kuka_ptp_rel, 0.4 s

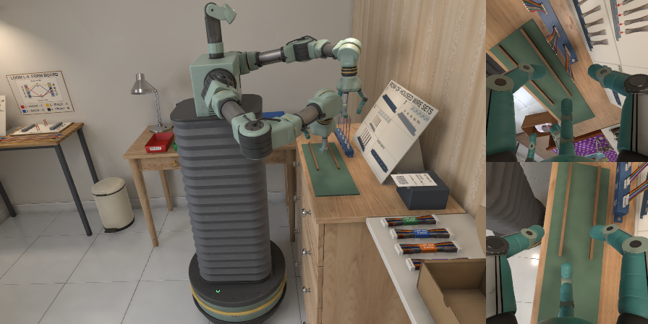R joints 61 69 -57 115 -94 87 -144, 410 -243 1083, 0 62 -78, 93 -28 -23, 66, tips 0 -41 147, 36 21 147, -35 20 147. L joints 100 -5 -91 61 -118 111 31, 550 -94 1132, 4 -2 -100, 100 2 4, 60, tips 0 39 146, 33 -19 146, -31 -19 147. Torso joints 466. Base. Camera 227 -1411 1588, -9 89 -45, 99 5 -9

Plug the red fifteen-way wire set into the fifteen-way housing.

R: PTP_REL {A1 0.16, A2 -0.10, A3 -0.02, A4 -0.01, A5 0.01, A6 0.21, A7 -0.04}
R: GRIP(66.5)
L: PTP_REL {A1 -7.52, A2 20.73, A3 14.54, A4 32.13, A5 -0.02, A6 -10.56, A7 17.82}
L: GRIP(66.4)
